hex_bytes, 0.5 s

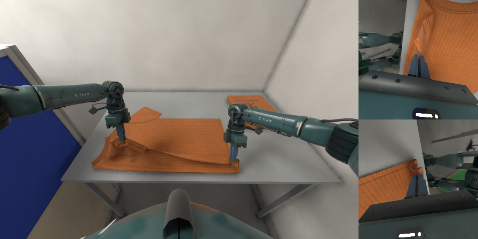R 236 513 316, -1 87 -49, 0 -49 -87, 4. L -250 445 376, 0 95 -31, 0 31 95, 3. Base. Head 0 42. Camera 587, 0 67 74, 100 0 0

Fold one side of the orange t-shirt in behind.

7FF6CF8566E880D812FE7800AFE9767A67F37F8FF8800800800800800
